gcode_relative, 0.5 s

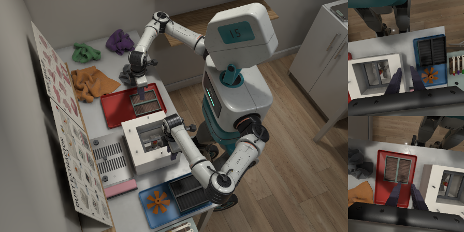R 424 -219 173, 0 0 -100, -9 100 0, 34. L 358 142 170, 0 1 -100, -11 99 1, 30. Base. Camera 541 709 1386, -17 -52 -84, -96 26 3

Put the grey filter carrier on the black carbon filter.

T2 G91 G1 X35.7 Y-108.2 Z-3.5 A-0.1 B-0.2 C-0.7 S30.1
